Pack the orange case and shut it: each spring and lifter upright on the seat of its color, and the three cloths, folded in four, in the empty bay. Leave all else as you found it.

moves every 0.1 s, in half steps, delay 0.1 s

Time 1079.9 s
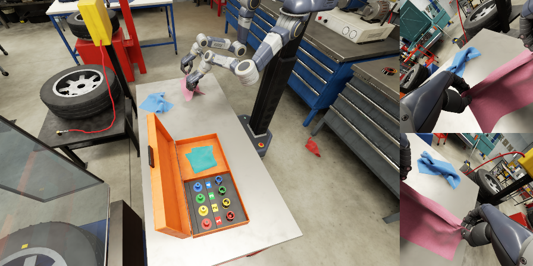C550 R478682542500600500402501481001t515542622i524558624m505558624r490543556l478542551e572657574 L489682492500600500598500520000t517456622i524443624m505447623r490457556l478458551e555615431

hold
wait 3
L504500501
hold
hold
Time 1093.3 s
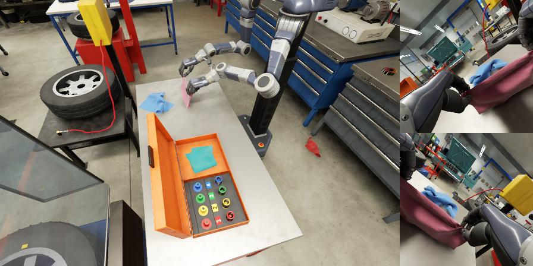C550 R474677523459591488414458473001t516543622i524559625m505558624r490543556l478542551e582657579 L487677473459591492589542518000t517456622i524443624m505447623r490457556l478458551e579626420

R540520511 L540520511e522512502
R539520512 L539520512
R539520512 L540522511
R540524511 L540524511
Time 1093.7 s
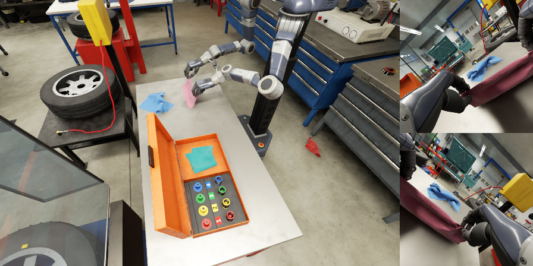C550 R483681525459591488414458473001t516543622i524559625m505558624r490543556l478542551e590656583 L496681475458591492589542518000t517456622i524443624m505447623r490457556l478458551e584629421

R538524510 L537524511
R535524510 L537524511
R535526510 L537524511
R537526511 L537526508
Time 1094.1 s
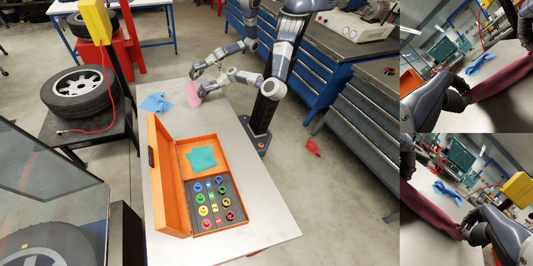C550 R491687527459591488414458473001t516543622i524559625m505558624r490543556l478542551e598654588 L504687478458591492589542518000t517456622i524443624m505447623r490457556l478458551e588632421

R537526511 L537526508e509504502
R537524508 L535524510
R534520509 L533520510
R529516508 L529516508
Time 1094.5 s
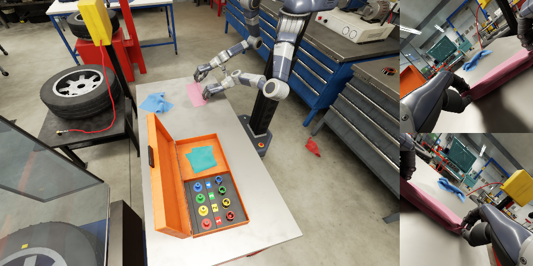C550 R499692529459591488414458473001t516543622i524559625m505558624r490543556l478542551e604652590 L511692479458591492589542518000t517456622i524443624m505447623r490457556l478458551e591633422

R522510507 L523510506
R516508505 L516506505
R510502503 L509504505
hold
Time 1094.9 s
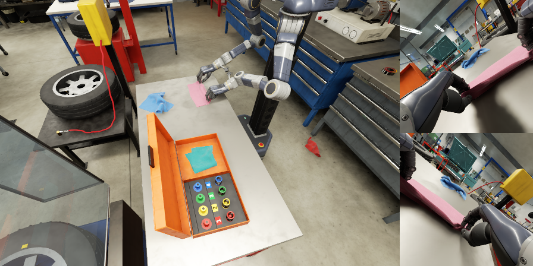C550 R504695530459591488414458473001t516543622i524559625m505558624r490543556l478542551e609650591 L516695481459591492589542518000t517456622i524443624m505447623r490457556l478458551e593634422

hold
L502498501
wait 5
R502500501 Lt501483493i498510497
Rt502519492r500501500 Lt501484493m500505498
Rt501513495i498491497m500492497r500499502l500499501 L503498500t500490496i499507498m500503499r500500502l500501501
Rt500500499i499498499m501499499r500499504l500499503 Lt499502500i500501499m501496501r500501503l501501502
R503498502t499491502i500502501m501503501r500498508l501497506 L504498501499502502500t498510502i500496500m501492502r500502508l501502507
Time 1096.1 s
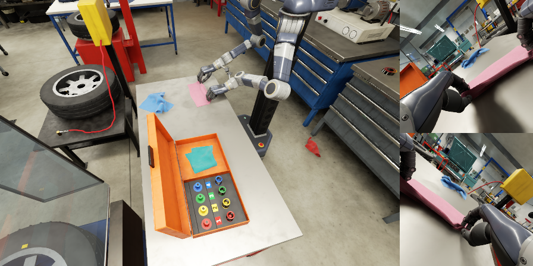C550 R504695530460591488414458473001t516543622i524559625m505558625r490543556l478542551e609650591 L517695481459591492589542518000t517456622i524443625m505447623r490458556l478458551e593634422

R503498502498500499500t499488502i500503501m501505501r500499505l501498507 L504496501t498512502i500496501m501492503r500501505
R503498502t499486502i501506501m500507501 L504496501500500500500t498514502i500493501m500491502l500501505
R506496502t500493501i500504500m500504500r500500502 L506496502t499507501i500496501m500495501r500500502l500501502
R509496502t500495500i500505500m500505500r500500502 L509496502t500506500i500495500m500495500r500500502
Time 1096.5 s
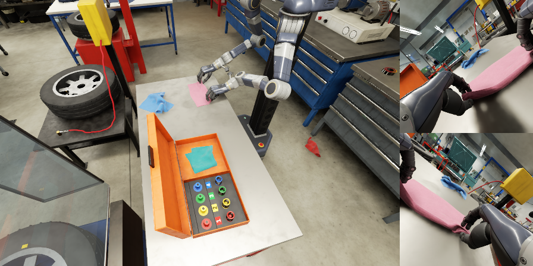C550 R504695531460591487413458473015t515532624i524562626m506562626r490541563l479539558e610649592 L517695481458590492589543517014t515468624i524439625m506439626r490459563l479460558e593634422

R510494503m500503500r500500502l500500501 L510494503501500498500t500502500m500498500l500500501
R510492503501500498500t500496500i500505500m500505500r500500502 L510492503t500505500i500495500m500495500r500500502
R512490504501500496500i500503500m500503500 L512490504500500497500t500502500i500497500m500497500
R513484505502500494500t500495500i500505500m500505500 L515482504499500494500t500506500i500494500m500494500
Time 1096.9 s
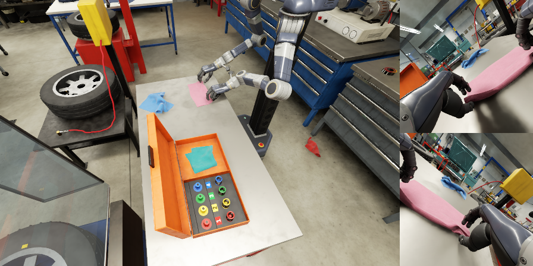C550 R506694531461591487413459473025t515527624i524567626m506567625r490541565l478539559e611649592 L519694481459591492589542518024t515473625i524434626m506434626r490459565l478461559e593633421

R516474505502500491500t500497500i500503500m500503500 L519474505502500491500t500503500i500498500m500498500
R521466506503502490500t500494500i500505500m500505500 L519466505501500488500t500506500i500494500m500494500
R519462505505500487500t500497500i500503500m500502500 L518462506503500487500t500503500i500498500m500498500
R512462504506500482500t501494500i500506500m500506500 L512462504504500482500t500506500i500494500m500494500
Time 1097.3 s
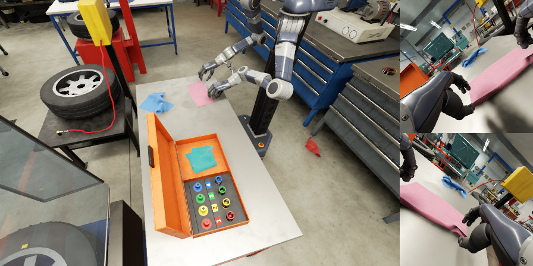C550 R510689532466593489411464473035t514522624i524572626m506572625r490541566l478539560e611648595 L523689482465593493592536518034t515478625i524429626m506429626r490459566l478461559e594631420

R504462501505500481500t501497500i500502500m500503500 L504462501503500480500t500503500i500498500m500498500
R500466500506500482500t500495500i500505500m500505500 L500466500503500480500t500506500i500494500m500495500
R497472500506500482500t500497500i500502500 L497472500504500482500t500503500i500498500m500498500
R498478499504500485500t500496500i500504500m500503500 L499478502503500487500t500504500i500496500m500496500
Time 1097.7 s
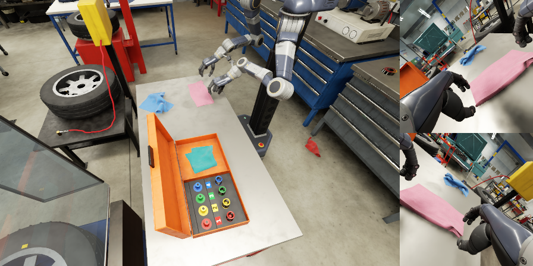C550 R511681533479598493407478471044t515517624i524576626m506577626r490541566l478539560e606650594 L524681482479598495596522519044t515483625i524424626m506424626r490459566l478461559e593629418

R500484500502500491500m500502500 L500484503502500491500
R502492501501500496500 L502492501501500496500
L502496501
hold
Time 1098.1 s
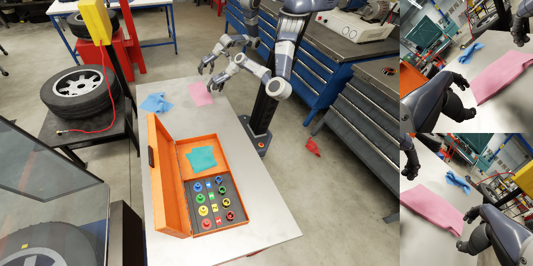C550 R511678532487599495405486471051t515514624i524580626m506580626r490541566l478539560e601653591 L524678483486599497597514519051t514486625i524420626m506420626r490459566l478461559e592628418

hold
R493498499500492500500 L500500500500508500500
R486498499501482498500t500499500m500501500 L499500502500518497500i500499500m500499500
R477500497504472498500 L499498502500528497500e491456470
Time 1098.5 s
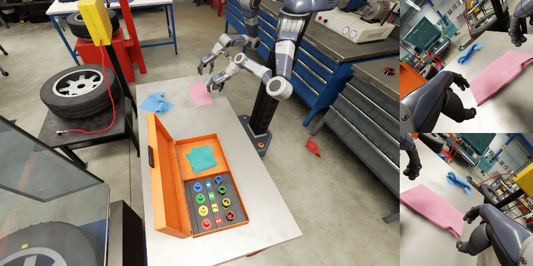C550 R510678532487599495407486467052t515513624i524580626m506580626r490541566l478539560e600653591 L524678483486599498598514515051t514486625i524420626m506420626r490459566l478461559e592627417

R470500497504466498500i500501500 L497498500500534497500t501501500
R467498497502464497500 L497500500501536496500
R467498497502464497500t500499500m500501500 L497500500499536494500i500499500
R468498495502464497500 L497498500498536496500t500501500
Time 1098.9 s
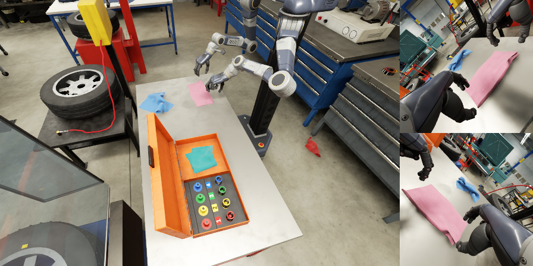C550 R503678531491599495418490444053t515513624i524581626m506581626r490541566l478539560e594656585 L523678483489599500599511490053t515487625i524419626m506419626r490459566l478461559e590617410

R470498497502464497500i500501500 L496498502500536497500m500499500
R470500497501464498500 L498500503501536496500e468428485
R469500494501464498500t500499500 L499500504501536496500t500501500i500499500
R472500491504464498500 L496502505498536496500
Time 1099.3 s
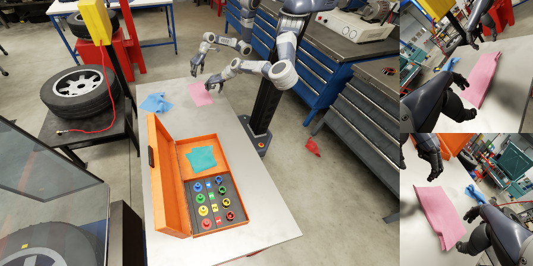C550 R497678530495600494436492424055t515512624i524582626m507582626r490541566l478539560e583657578 L522678483493600502593508463054t515488625i524419626m507418626r490459566l478461559e584603406

R476502489504462498500t500499500i500501500m500501500 L497502508498536496500t500501500i500499500m500499500
R480502490502462497500t500499500 L495502509500534497500t500501500
R484502488501464498500t500498500i500502500m500502500 L495502509500534500500t500502500i500499500m500498500
R485502486501464498500 L496504512499536502500
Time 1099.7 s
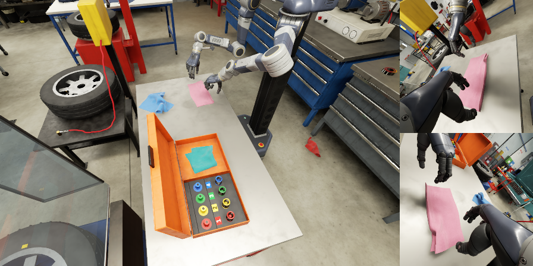C550 R491678527498600496459495409056t515511624i524582626m507582626r490541566l478539560e570657572 L521679484496600503580505440056t515489625i524418626m507417626r490459566l478461559e574587407

R488504486501464498500i500502500m500502500 L497504513497536500500t500502500i500498500
R490506484501464498500 L496506515497536500500m500499500
R491506483502464497500t500499500 L495506516497536500500t500502500i500498500m500498500
R493506479502464497500i500501500m500501500e454482477 L496506518496536502500t500501500
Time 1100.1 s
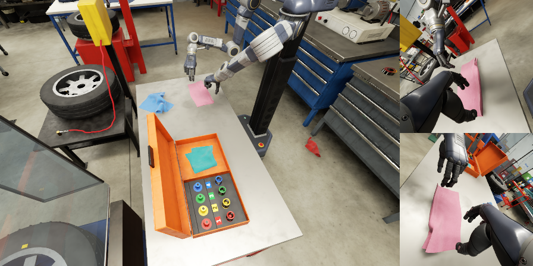C550 R488680523501600497486497401060t515510624i524584626m507584625r490541566l478539560e560654568 L520680487496600502560504420059t515491625i524416626m507416626r490459566l478461559e562576414

R495506481501464498500t500498500i500502500m500502500 L495506516496536502500t500502500i500498500
R498508480501464498500 L494508518497536500500t500501500
R499508479501466498500t500498500 L494508521497534500500t500502500m500499500e458488551
R503514467501474498500 L493514532497528500500t500501500e464508543
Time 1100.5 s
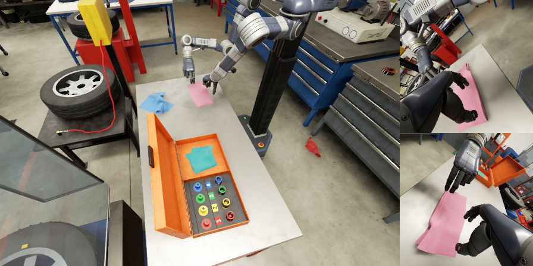C550 R487682519503600499513498401063t515508624i524586626m507586625r490541566l478539560e550650564 L518682491495600501536503407063t515492625i524414626m507415626r490459566l478461559e551568426

R509522453501482498500i500501500m500501500 L487522543499518502500t500501500i500499500m500498500
R518530445500490500500t500499500 L482530555500508500500t500501500
R526536441 L480536561
R527540453 L483542550
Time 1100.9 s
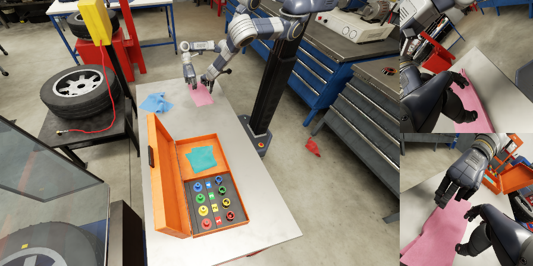C550 R489687508504600500525499403065t515507625i524587626m507587625r490541566l478539560e546648561 L515687501496600501525502403065t515493625i524413626m507413626r490459566l478461559e543572435

R522542469 L487542536
R514536485 L491536518
R508528496 L496528505
R504514501 L500514500
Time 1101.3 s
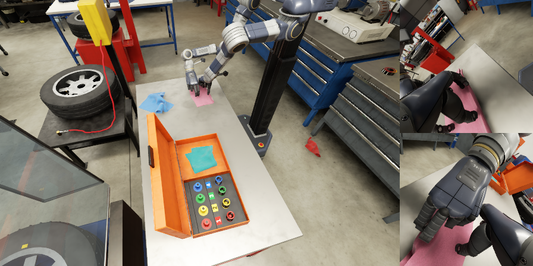C550 R493696502504600500525499403065t515507625i524587626m507587625r490541566l478539560e549649560 L512696507496600501525502403065t515493625i524413626m507413626r490459566l478461559e538581442

R502504501
hold
R502498501 L503500500
hold
R502502501 L502502501
R502504501 L502502501
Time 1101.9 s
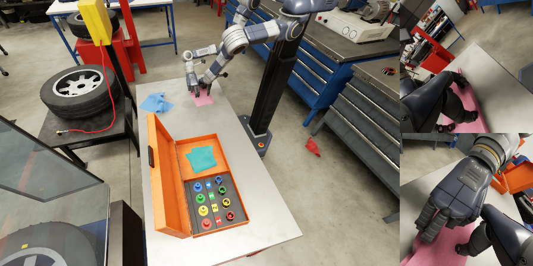C550 R493697502504600500525499403065t515507625i524587626m507587625r490541566l478539560e549649560 L512697507496600501525502403065t515493625i524413626m507413626r490459566l478461559e538583442

R502506501 L502504501
R503506500 L500504500
R504508501 L502504501
hold
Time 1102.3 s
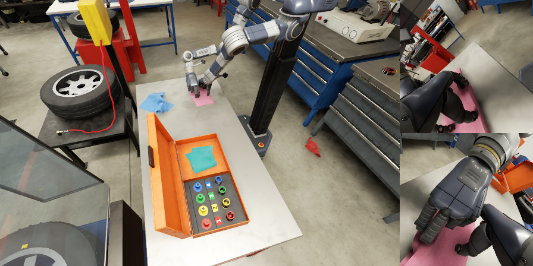C550 R493698502504600499525499403065t515506624i524587626m507587625r490541566l478539560e549649560 L512698507495600501525502403066t515494625i524413626m507413626r490459566l478461559e538584442

R503508502m499501500 L503504500
hold
Lt501500500
L500504500
hold
Rm500501501 Lm499500499
